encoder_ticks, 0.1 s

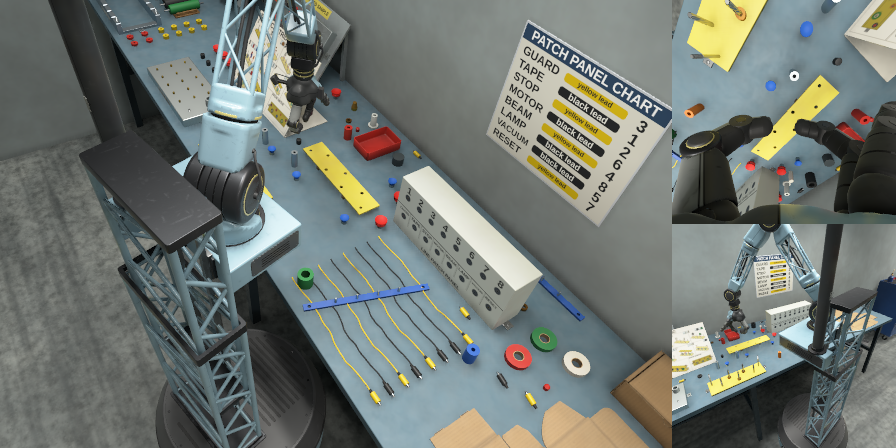R joints -26 29 4 121 -4 30 10, 533 271 210, -1 0 -100, 92 40 -1, 27, tips 0 -26 158, 30 123 159, 0 24 160, -30 125 157. Torso joints 672. Base. Camera -343 -671 1228, 49 43 -76, 71 -70 6
1751,2381,2096,3427,2005,2389,2158,27,0,-26,158,30,123,159,0,24,160,-30,125,157,672,0,0,2048

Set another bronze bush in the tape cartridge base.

1780,2425,2084,3345,2019,2420,2161,27,0,-26,158,30,125,156,0,24,160,-30,124,157,672,0,0,2048
